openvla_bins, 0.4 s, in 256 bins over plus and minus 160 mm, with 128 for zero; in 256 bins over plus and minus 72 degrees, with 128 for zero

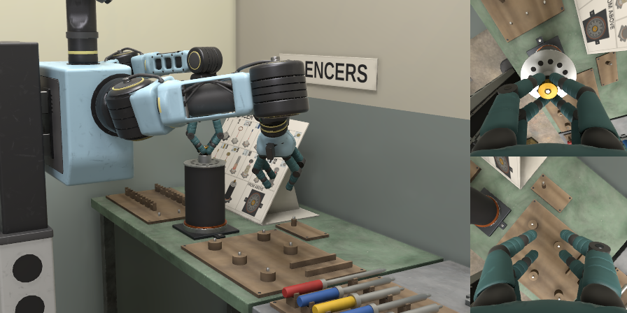R 104 53 1543, 14 82 56, 94 7 -33, 34, tips 19 -25 131, 19 25 131, -19 25 131, -19 -25 131. L -76 -22 1706, -1 98 19, 100 -1 8, 5, tips 20 9 131, 19 -13 132, -19 -5 130, -19 10 131. Base. Camera 502, 0 -98 -18

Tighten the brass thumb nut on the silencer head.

128 128 128 128 128 128 77 128 128 128 128 128 128 128 128 128 128 128 128 128 128 128 128 131 128 0 128 127 128 128 128 128 128 128 128 128 128 128 128 128 128
